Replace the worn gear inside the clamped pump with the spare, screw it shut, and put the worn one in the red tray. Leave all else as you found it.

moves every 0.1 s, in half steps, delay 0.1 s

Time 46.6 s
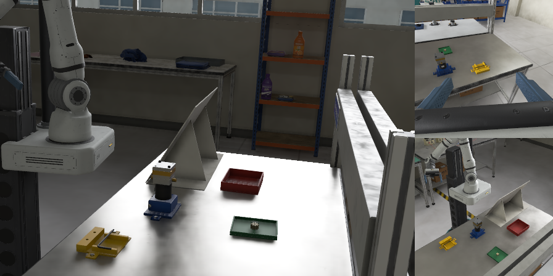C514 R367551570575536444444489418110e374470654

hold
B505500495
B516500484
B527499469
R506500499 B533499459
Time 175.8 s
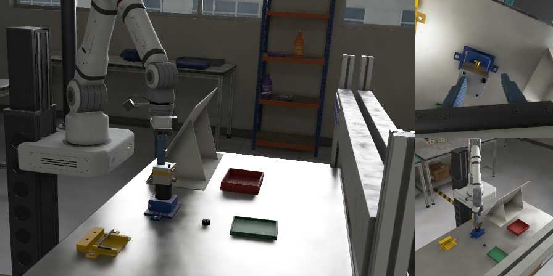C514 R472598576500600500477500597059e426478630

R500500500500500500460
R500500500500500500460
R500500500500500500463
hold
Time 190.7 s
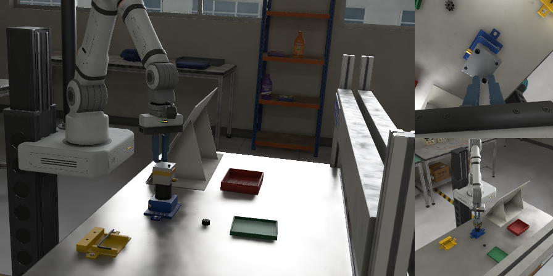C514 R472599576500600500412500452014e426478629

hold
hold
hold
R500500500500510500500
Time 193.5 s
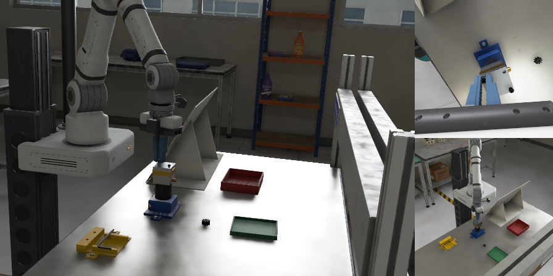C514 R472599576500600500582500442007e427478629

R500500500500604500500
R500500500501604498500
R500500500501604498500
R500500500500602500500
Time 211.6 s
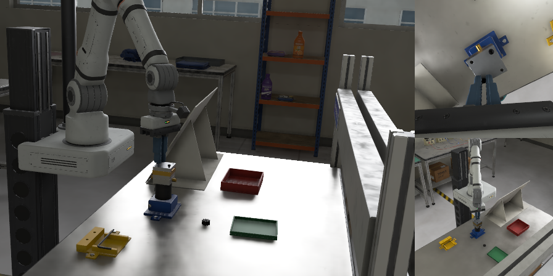C514 R472599576500600500439500421007e427478629

hold
hold
R500500500500488500500
R500500500500448500500
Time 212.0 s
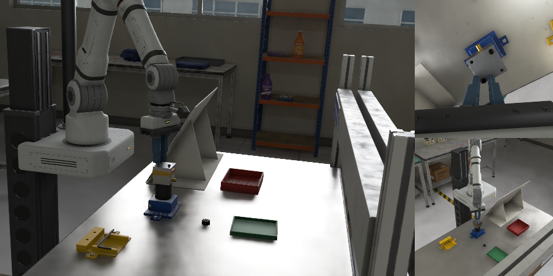C514 R472599576500600500440500420014e427478629

R500500500500410500500
R500500500500394500500
R500500500499390502500
R500500500499390502500
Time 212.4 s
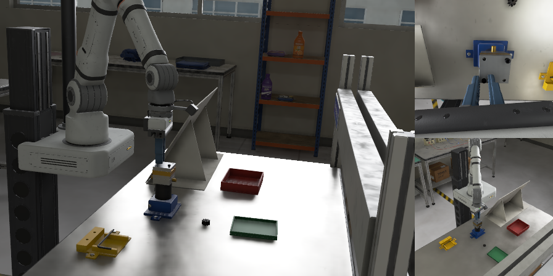C514 R472599576500600500501500400014e427478629

R500500500500390500500
R498500499500390500500
R498500499500390500500
R499500502499390502500
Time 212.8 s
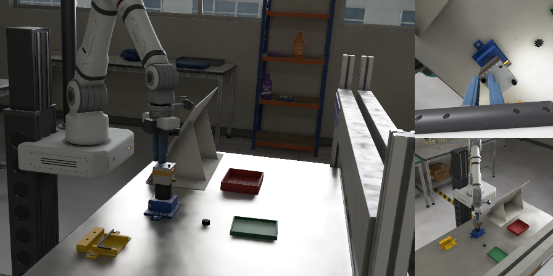C514 R472599576500600500575500434014e427478629

R500500500499390502500
R500500500500390500500
R500500500500390500500
R500500500499390502500
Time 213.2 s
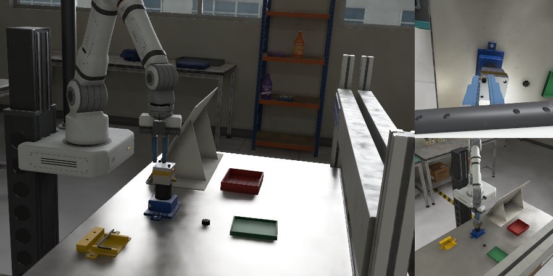C514 R472599576500600500599500511014e427478629

R500500500499390502500
R500500500500390500500
R500500500500390500500
R500500500499390502500
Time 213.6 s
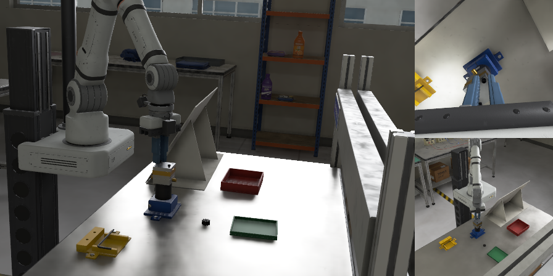C514 R472599576500600500559500581014e427478629

R500500500499390502500
R500500500500390500500
R500500500500390500500
R500500500499390502500
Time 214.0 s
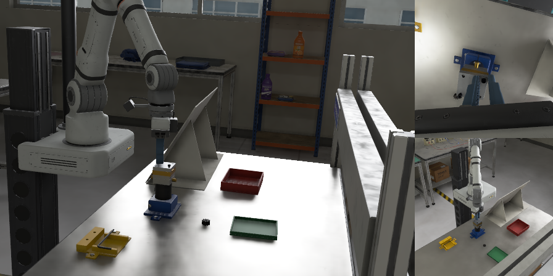C514 R472599576500600500480500598014e427478629

R500500500499390502500
R500500500500390500500
R500500500500390500500
R500500500500390500500
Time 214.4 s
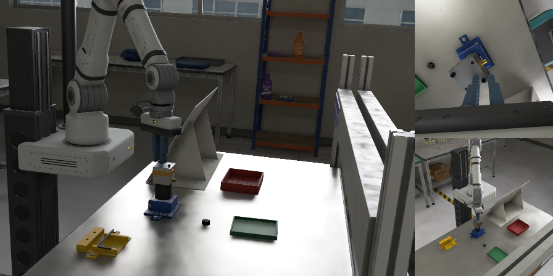C514 R472599576500600500414500551014e427478629

R500500500500390500500
R498500499498390499500
R500500500498402499500
R500500500499442502500
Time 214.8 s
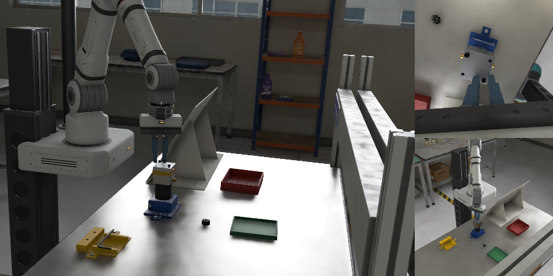C514 R472599576500600500404500472014e427478629

R500500500499480502500
hold
hold
R500500500501500498486
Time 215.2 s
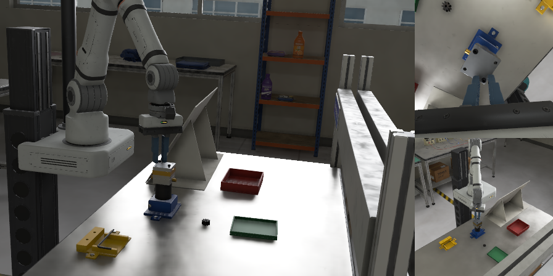C514 R472599576500600500410500456014e427478629

hold
hold
hold
hold
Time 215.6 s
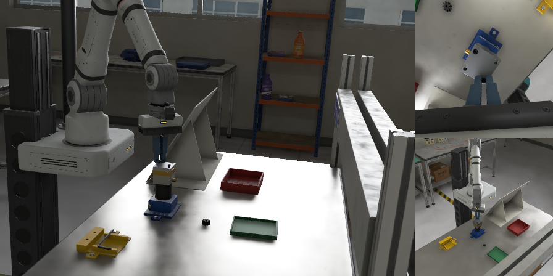C514 R472599576500600500410500456007e427478629

hold
R500500500500510500500
R500500500500548500500
R500500500500586500500
R500500500500602500500
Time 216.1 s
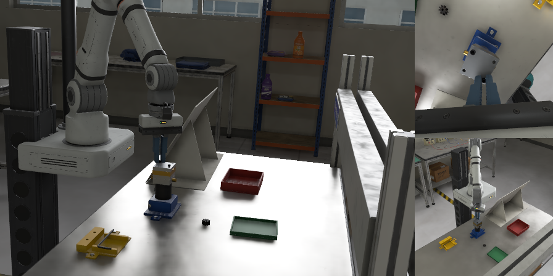C514 R472599576500600500404500471007e427478629

R500500500500604500500
R500500500500604500500
R500500500500606500500
R500500500500606500500
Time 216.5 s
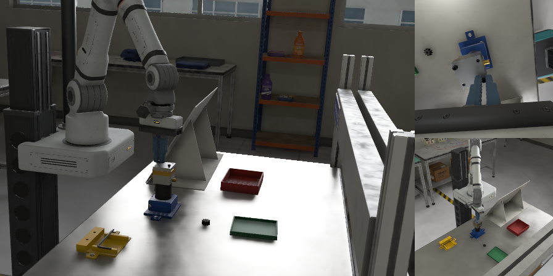C514 R472599576500600500411500546007e427478629

R500500500501604498500
R500500500501604498500
R500500500500606500500
R500500500500606500500
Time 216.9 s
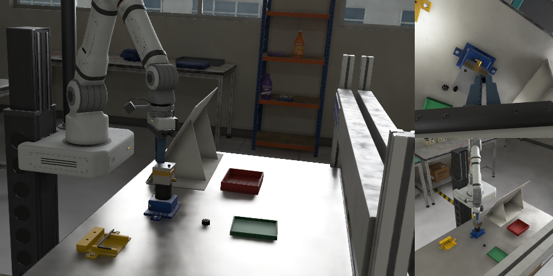C514 R472599576500600500471500596007e427478629

R499500502500604500500
R499500502500604500500
R499500502500604500500
R499500502501604498500
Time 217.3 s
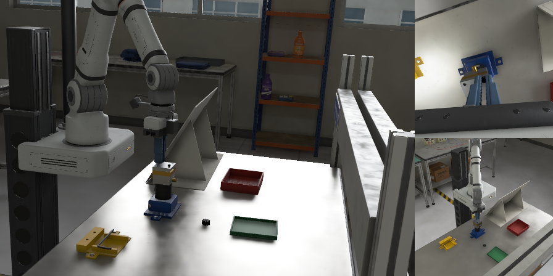C514 R472599576500600500547500588007e427478629

R499500502501606498500
R499500502500606500500
R499500502500604500500
R499500502500604500500
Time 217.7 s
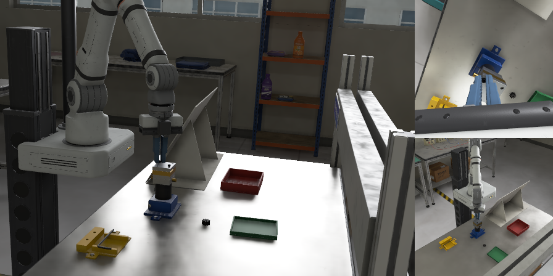C514 R472599576500600500596500528007e427478629

R499500502501606498500
R499500502501606498500
R499500502500604500500
R500500500500604500500
